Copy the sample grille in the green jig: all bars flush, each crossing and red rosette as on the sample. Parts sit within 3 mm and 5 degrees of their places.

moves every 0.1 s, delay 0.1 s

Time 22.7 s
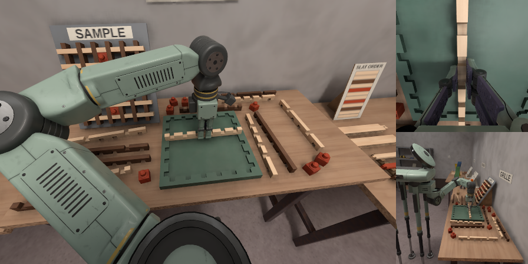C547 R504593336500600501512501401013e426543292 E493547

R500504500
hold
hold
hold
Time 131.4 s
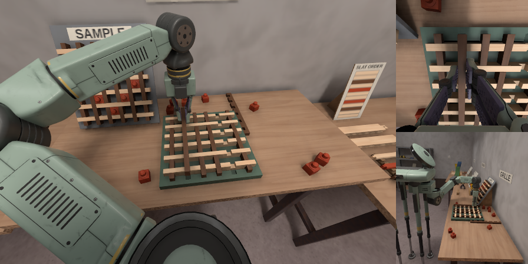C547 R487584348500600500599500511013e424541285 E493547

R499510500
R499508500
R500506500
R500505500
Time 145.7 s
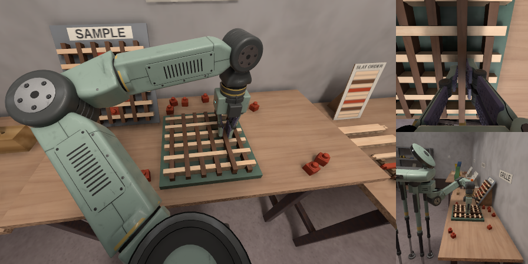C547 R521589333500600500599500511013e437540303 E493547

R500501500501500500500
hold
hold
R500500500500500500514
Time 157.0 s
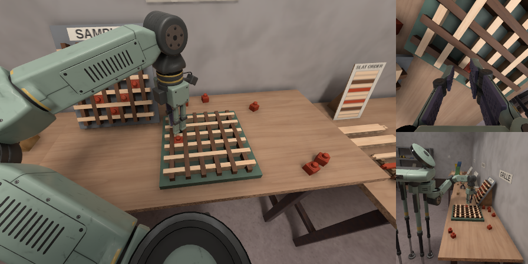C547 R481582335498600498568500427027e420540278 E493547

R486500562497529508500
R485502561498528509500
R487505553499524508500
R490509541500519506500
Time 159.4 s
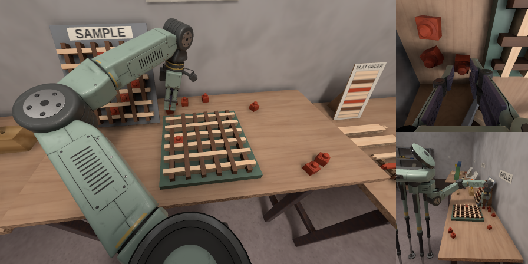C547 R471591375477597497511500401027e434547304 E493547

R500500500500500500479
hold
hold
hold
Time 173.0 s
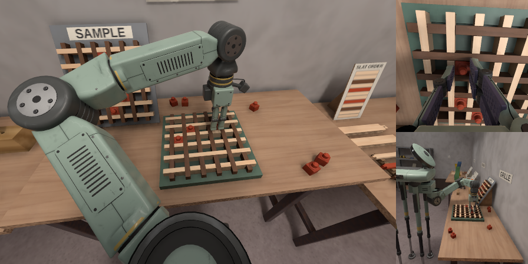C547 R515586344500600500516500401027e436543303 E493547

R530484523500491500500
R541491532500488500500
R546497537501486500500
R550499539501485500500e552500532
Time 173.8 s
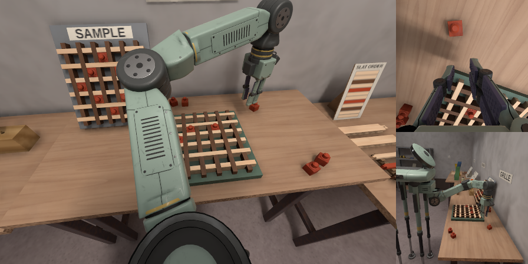C547 R550580370500600499550499413027e472539324 E493547

R530509524502491499500
R517512514502495499500
R506511506
R501507502501499500500
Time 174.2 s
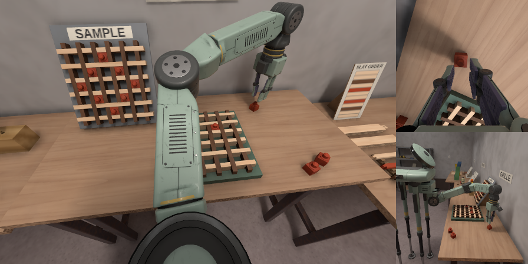C547 R561584379500600499559500419027e488542329 E493547

hold
hold
hold
R500505501
R500508502
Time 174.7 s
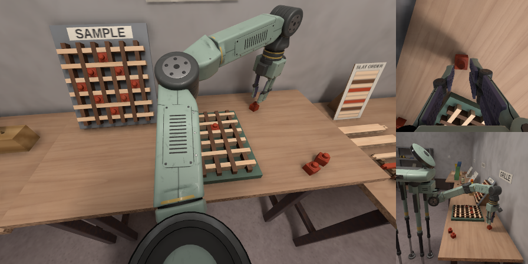C547 R561585379500600500559500420027e488542329 E493547

R500507501
hold
hold
hold
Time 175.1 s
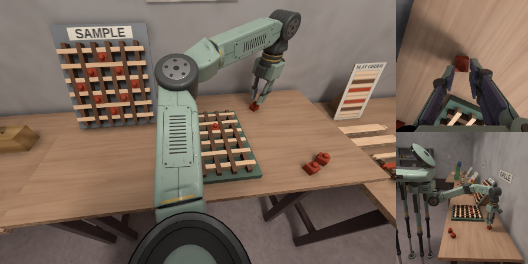C547 R561587380500600500559500420027e488543330 E493547

R500505501
R500510500
R500511500
R500508500
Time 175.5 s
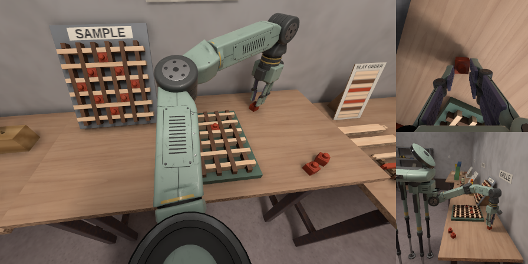C547 R561590380500600500559500420027e487544330 E493547

R500504500
hold
hold
R500500500500500500480
hold
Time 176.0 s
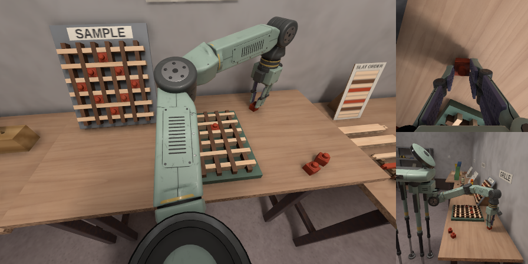C547 R561592380500600500559500420027e487545330 E493547

hold
hold
hold
hold
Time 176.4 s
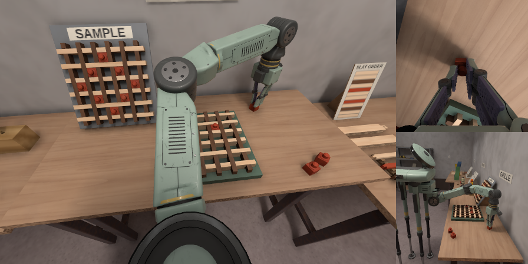C547 R561592380500600500559500420014e487545330 E493547

hold
hold
hold
hold
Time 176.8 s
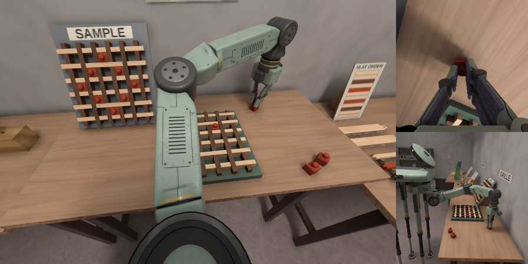C547 R561592380500600500559500420014e487545330 E493547

R500489500
R499476498
R495461492500502500500
R489456485500505500500
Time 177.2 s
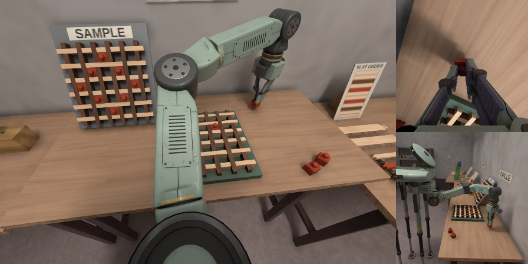C547 R561587379500600500559500419014e487543329 E493547

R476468468500510500500
R465489453499514500500
R459499447499515500500
R458501444498516501500
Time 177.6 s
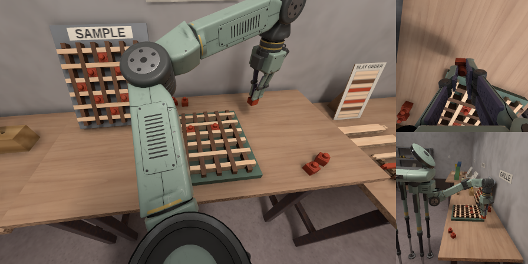C547 R549574364501600501545501411014e475536324 E493547

R459501443498516501500
R460502445498516501500
R465508454498513500500
R473515464498510500500
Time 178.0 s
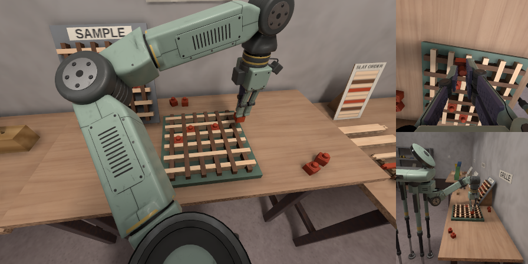C547 R532575341500600502524501403014e452537314 E493547

R486517480498506501500
R495515493
R499510499
hold
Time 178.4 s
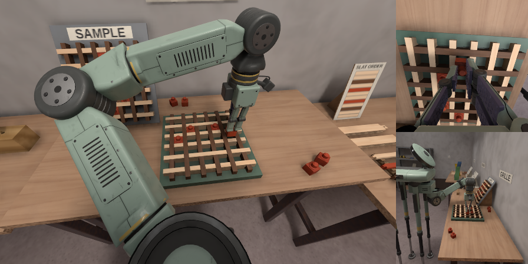C547 R527581334500600500517500401014e443541309 E493547

hold
hold
R501501500500499499500
R501503500500497499500
R500505500
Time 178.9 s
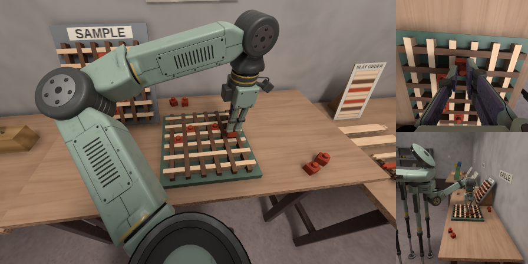C547 R527582334500600500517500402014e442542309 E493547

R500507500
R500509500
R500511500
R500509500
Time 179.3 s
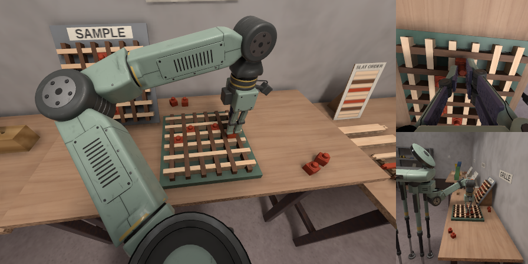C547 R527584334501600500519500402013e442543310 E493547

R500507500
R500505500
R500505500
R500504500
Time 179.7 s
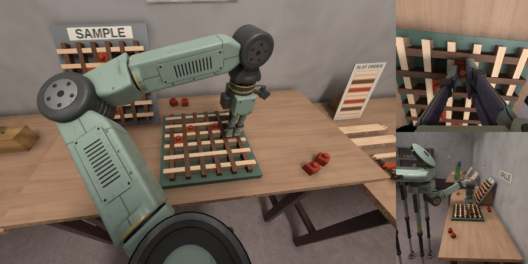C547 R527587334501600500520500402013e441544310 E493547

R500504500
hold
hold
hold
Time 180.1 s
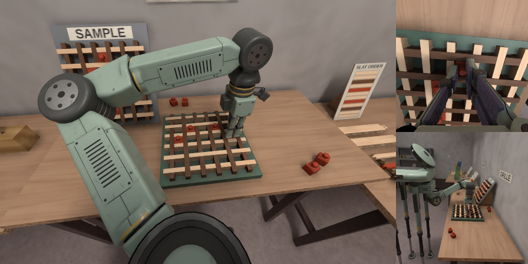C547 R527589334501600500520500402013e441545310 E493547

R500501500500500500514
hold
hold
hold
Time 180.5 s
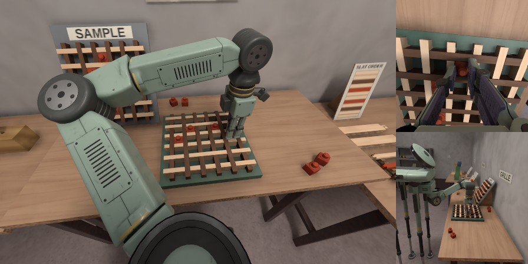C547 R527589334501600500520500402024e441545310 E493547

hold
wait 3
R499489502
R495479506
R483478521500498501500
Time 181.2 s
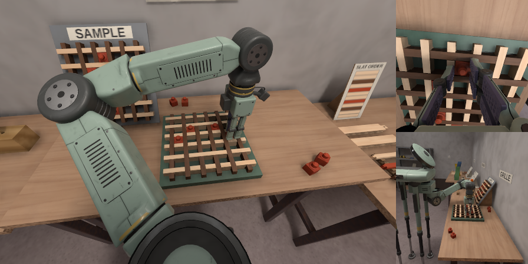C547 R527587334501600500520500402027e441544310 E493547

R471485538500496500500
R463494549500495500500
R459499552500495500500
R458500553501495501500
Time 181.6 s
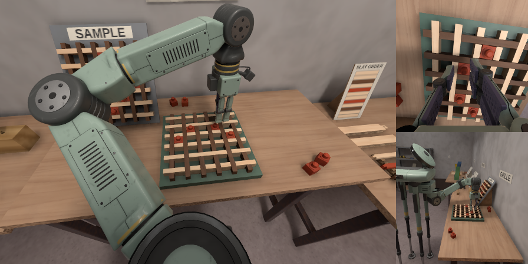C547 R516580348501600500524499403027e439544308 E493547

R457500555501495501500
R458501555501495500500
R458502555501495500500
R463505548501496501500
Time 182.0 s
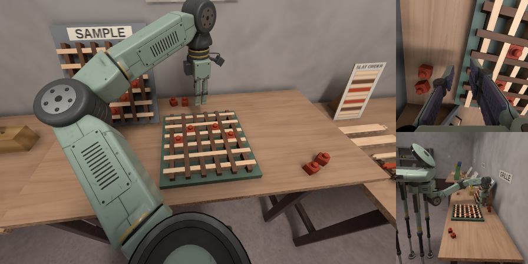C547 R498580371501600499531499405027e439547309 E493547

R470508538501497501500
R482511524501498501500
R493512510
R499508502
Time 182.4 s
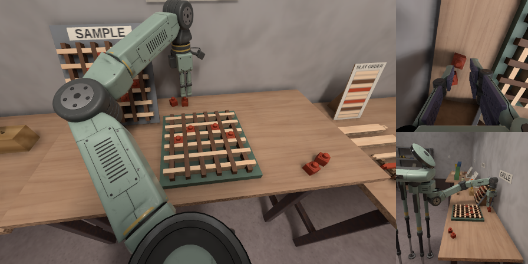C547 R485583388501600499536498407027e443549313 E493547

hold
hold
R501504502
R501508503
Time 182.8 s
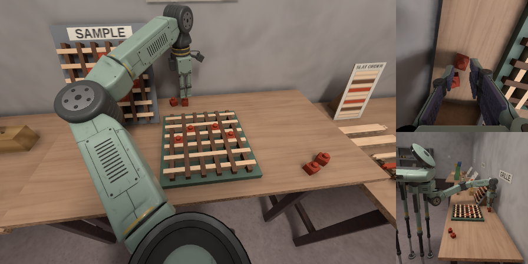C547 R485585388500600500536499407027e442550313 E493547

R501507502e499499498
Re500497499
hold
hold
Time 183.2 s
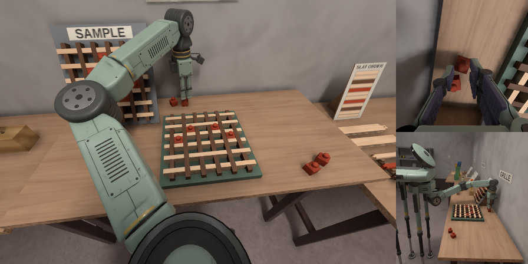C547 R485588389500600500536500407027e442550313 E493547

R499505500
R499510500
R500511500
R500508500
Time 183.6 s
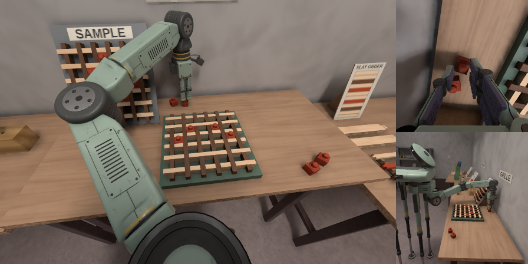C547 R485589389500600500536500407027e442551313 E493547

R500504500501500500500
hold
hold
R500500500500499500479
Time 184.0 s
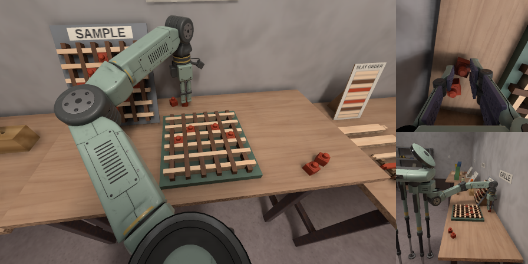C547 R485592389500600501536500407027e441552313 E493547

hold
hold
hold
hold
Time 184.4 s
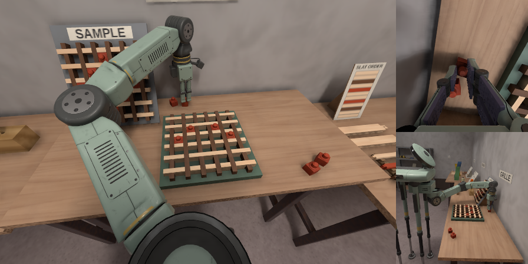C547 R485592389500600501537500407018e441552313 E493547

hold
hold
hold
hold
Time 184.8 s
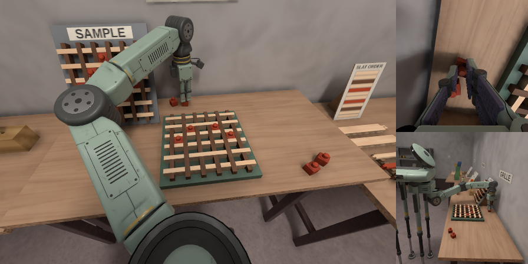C547 R485592389500600501537500407014e441552313 E493547

hold
R500489500
R500477499
R503463493
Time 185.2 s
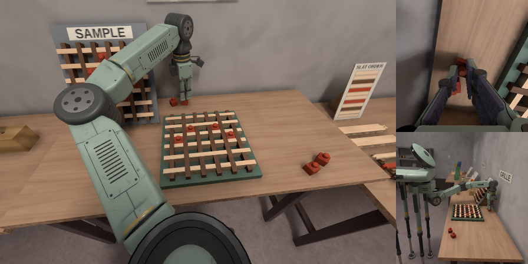C547 R485589389500600500537500407014e441551313 E493547

R508457485
R517469467500498501500
R525487450499496501500
R529498442499495500500
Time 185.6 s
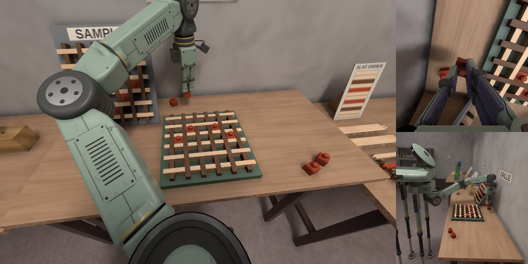C547 R490575379499600501539501408014e442543310 E493547

R528502443499496499500
R524509451499497499500
R518516464498497499500
R510518481498498499500
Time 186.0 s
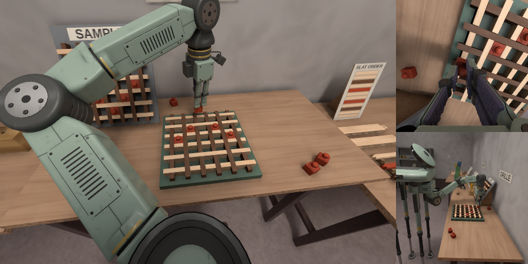C547 R501577357499600502544502410014e435541301 E493547

R504515493
R501508498
hold
hold
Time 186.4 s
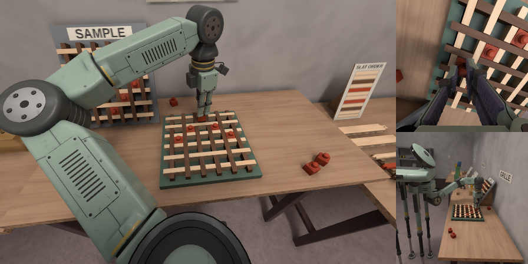C547 R503582353500600500545500411014e433543300 E493547

hold
R500505501
R499509501
R499511500
R500511500
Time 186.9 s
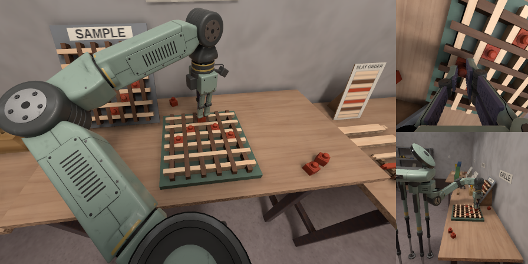C547 R503583353500600500545500411014e433544301 E493547

R500510500
R500508500
R500506500
R500505501
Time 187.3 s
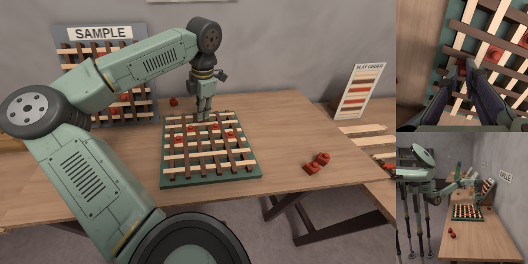C547 R503587353500600500544500410013e432546301 E493547

R500504501500499500500
hold
R500502500
hold
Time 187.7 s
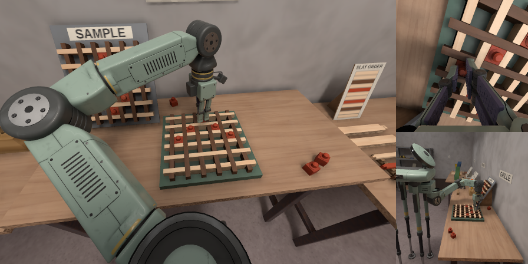C547 R503589353500600500545500411013e431546301 E493547

hold
R500502501500500500514
hold
hold
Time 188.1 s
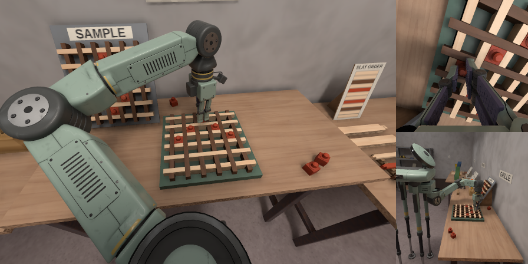C547 R503589353500600500545500411014e431546301 E493547

hold
hold
hold
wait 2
R500490500
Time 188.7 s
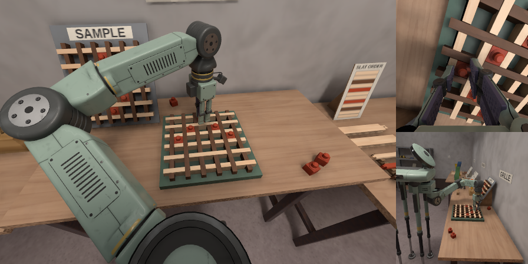C547 R503589353500600500545500411027e431547301 E493547

R497480504500501500500
R486479516500505500500
R474483530500509500500
R464491540500512500500
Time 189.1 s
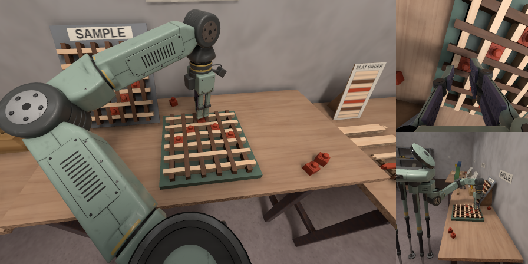C547 R502584355500600501544500410027e432545301 E493547

R460497545500513501500
R458501548500514501500
R459502547500513501500
R466505539501511500500e510498509
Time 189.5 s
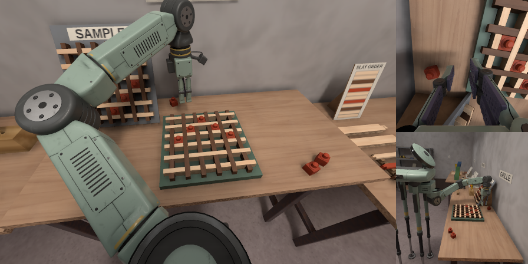C547 R484580375501600499525499403027e435547305 E493547

R473508531501509501500e509495506
R484510518502505501500e503499503
R493512508
R499508502501501501500
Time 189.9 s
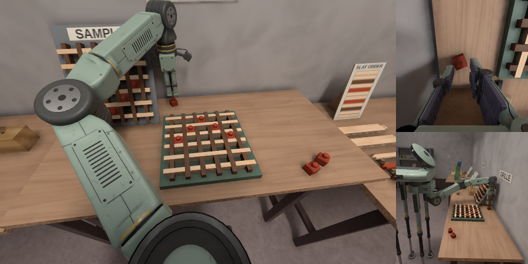C547 R473583388501600499512499401027e438547309 E493547

hold
hold
hold
R500505500
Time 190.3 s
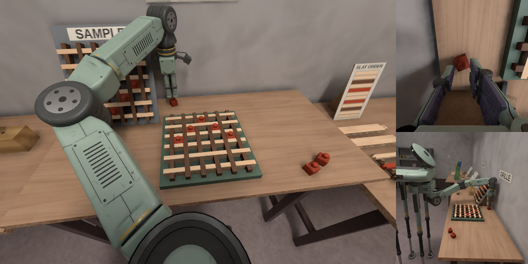C547 R472585389500600500511500401027e438548309 E493547

R500508501
R500507501
hold
R500500500
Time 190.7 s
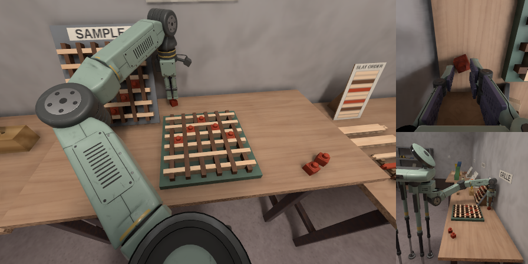C547 R472588389500600500511500401027e438549309 E493547

hold
hold
R500505500
R500509500
R500510500
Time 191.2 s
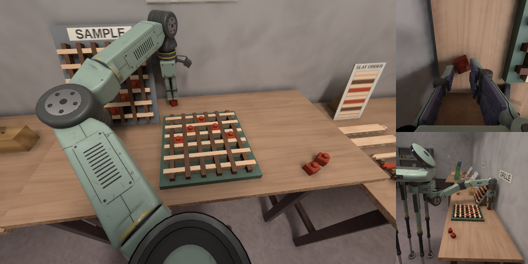C547 R472588389500600500511500401027e437550309 E493547

R500508500500500499500
R500505500
hold
hold
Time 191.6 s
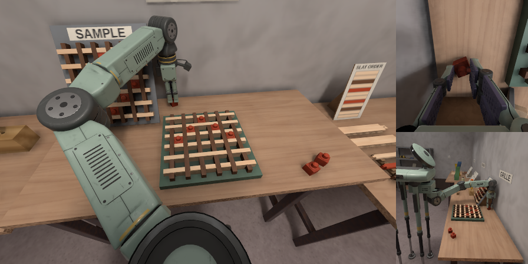C547 R472592389500600500511500401027e436551308 E493547

R500500500500500500479
hold
hold
hold
hold
